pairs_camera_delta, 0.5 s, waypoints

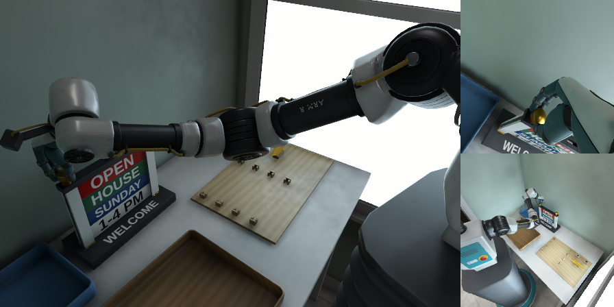R -359 49 677, -3 82 58, -83 -34 44, 17, tips 2 30 123, 23 57 123, 5 67 126, -10 40 58, -21 38 54. Base. Camera 698, 3 -81 -58

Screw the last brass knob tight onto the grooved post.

position x=+1 y=-2 z=+3 rotation rx=+0.4 ry=+1.0 rz=+0.2 grip=-15 thumb thumb_x=+9 thumb_y=+20 thumb_z=-5 index index_x=-1 index_y=-4 index_z=-2 middle middle_x=-1 middle_y=-12 middle_z=-4 ring ring_x=-1 ring_y=+1 ring_z=+0 little little_x=+0 little_y=-1 little_z=+1 | base forward=+0 left=+0 turn_left=+0.0
